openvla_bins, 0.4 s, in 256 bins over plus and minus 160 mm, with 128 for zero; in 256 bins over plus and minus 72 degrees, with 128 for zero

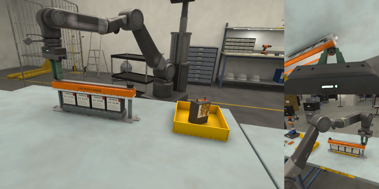R -365 -81 696, -3 94 33, -81 -21 54, 26. Base. Camera 321, 3 -94 -33

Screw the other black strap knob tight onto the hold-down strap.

128 128 128 128 128 128 86 128 128 128
